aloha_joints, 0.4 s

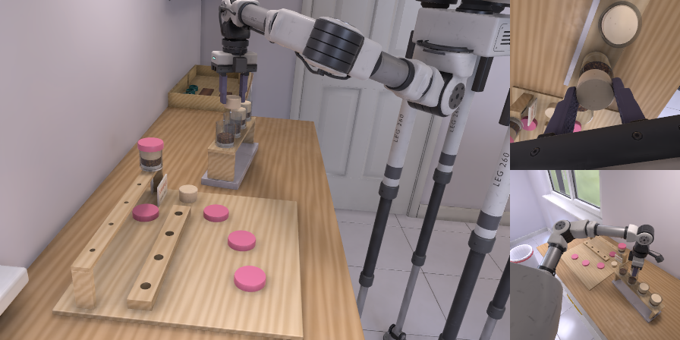R joints -6 107 84 100 72 94 0, 583 -359 211, 0 2 -100, -99 10 0, 44. Torso joints 678. Base. Camera 1143 601 515, -51 -75 -42, -84 53 7
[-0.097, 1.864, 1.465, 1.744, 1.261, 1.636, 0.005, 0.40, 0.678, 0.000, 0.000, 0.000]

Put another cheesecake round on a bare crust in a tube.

[-0.100, 1.854, 1.475, 1.757, 1.274, 1.621, -0.001, 0.35, 0.678, 0.000, 0.000, 0.000]
